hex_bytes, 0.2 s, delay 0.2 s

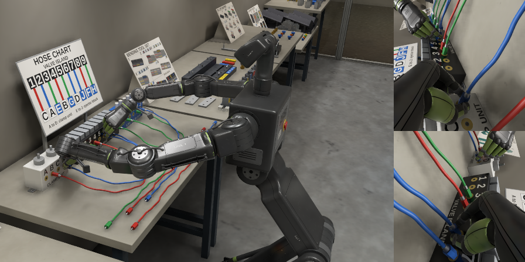R -349 902 1822, -50 85 18, -38 -3 -93, 2, tips 13 34 124, 16 56 125, 7 45 63, -10 43 56, -22 42 51. L -455 904 1551, -51 80 32, -47 5 -88, 2, tips 15 -33 124, 17 -55 126, 7 -45 63, -10 -43 56, -22 -42 51. Base. Camera 1804, 2 43 90, 100 -5 0

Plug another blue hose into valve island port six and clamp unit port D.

8028007FA800800800FFF8008008008008008008008008008008008008008008007EA802814800800800FFF7F17FC803800800800800800800800800800800800800800800800
